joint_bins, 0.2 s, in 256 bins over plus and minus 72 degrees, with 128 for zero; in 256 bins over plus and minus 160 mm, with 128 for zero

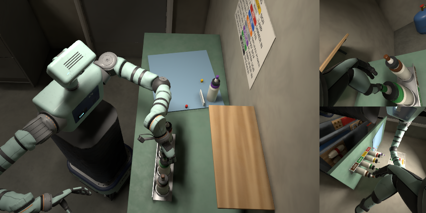R joints -31 79 53 122 146 -58 -95, 406 -378 247, 84 9 -53, -10 99 0, 81, tips 13 -10 103, 18 89 104, 3 90 105. L joints 94 28 -49 81 89 -107 82, 593 -28 236, -1 1 -100, -96 29 1, 22, tips 13 -22 104, 20 -56 105, 5 -56 105. Torso joints 204. Base. Camera 792 -420 1306, -29 47 -83, 85 53 0

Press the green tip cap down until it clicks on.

128 128 129 128 128 128 128 255 128 128 128 128 128 128 128 128 128 129 128 128 128 129 127 129 76 128 128 128 128 128 128 128 128 128 128 128 128 128
